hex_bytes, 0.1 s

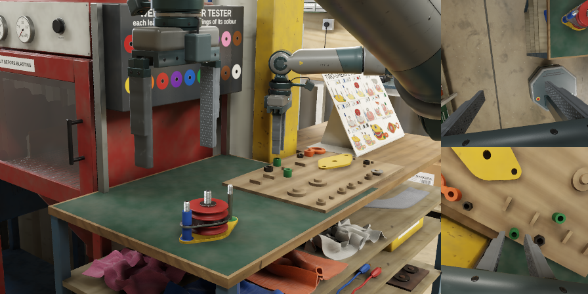R 181 409 1594, 0 100 0, -32 0 -95, 40. L -56 191 739, 0 100 0, 58 0 81, 128. Base. Camera 474, 0 25 97, 100 -2 0

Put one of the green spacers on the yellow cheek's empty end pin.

7FD802810800801842AF6800800800800800800000800800800
